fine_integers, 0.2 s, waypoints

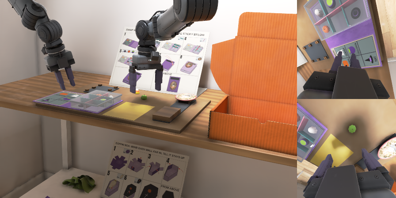R 262 -68 78, 0 0 -100, 80 -59 0, 94. L 184 224 69, 23 -16 -96, -80 53 -28, 29. Base. Camera -810 -559 376, 88 39 -28, 42 -91 3
26182,-6811,7821,-28010,-14132,41,9399,18423,22419,6934,-14175,26355,-3763,2898,0,0,0

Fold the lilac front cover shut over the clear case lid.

33979,-14241,7821,-30997,-5362,-32,9400,18162,27798,6934,-6755,28358,-8005,2898,-28,-13,-1
